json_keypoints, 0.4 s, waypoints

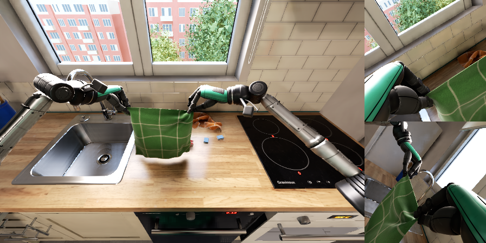R 520 -36 439, 16 59 -79, 20 76 62, 0, tips 16 47 124, 28 51 126, 3 49 127, -13 47 122, -27 49 110. L 520 208 439, 20 -29 -94, -95 17 -26, 0, tips 13 -40 126, 20 -51 126, 3 -50 126, -12 -47 122, -28 -49 110. Base. Head 0 39. Camera 88 0 734, 77 0 -63, 0 -100 0
{"right": {"points": [500.8, -107.2, 533.3, 518.1, -43.5, 432.6, 522.1, -28.3, 444.9], "thumb": [16.2, 46.8, 124.5], "index": [28.3, 50.7, 125.8], "middle": [3.5, 49.4, 127.0], "ring": [-12.9, 47.1, 121.9], "little": [-27.1, 49.2, 109.6]}, "left": {"points": [496.2, 243.2, 551.5, 510.7, 210.1, 436.6, 529.7, 206.6, 441.8], "thumb": [13.5, -40.5, 125.8], "index": [19.8, -50.9, 125.7], "middle": [3.2, -50.1, 126.0], "ring": [-12.4, -47.0, 121.9], "little": [-27.6, -48.9, 109.6]}, "base": [0.0, 0.0, 0.000], "head": [0.001, 0.680]}

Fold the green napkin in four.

{"right": {"points": [500.7, -107.6, 533.6, 518.0, -44.0, 432.8, 522.0, -28.8, 445.1], "thumb": [17.9, 70.3, 113.5], "index": [19.8, 36.0, 120.1], "middle": [4.7, 39.9, 122.0], "little": [-27.0, 49.1, 109.6]}, "left": {"points": [496.1, 243.8, 551.6, 510.6, 210.6, 436.8, 529.6, 207.0, 441.9], "thumb": [18.0, -68.9, 114.4], "index": [19.7, -34.2, 118.8], "middle": [4.3, -42.1, 122.3], "ring": [-12.5, -47.0, 121.9], "little": [-27.1, -49.5, 109.5]}, "head": [0.003, 0.681]}
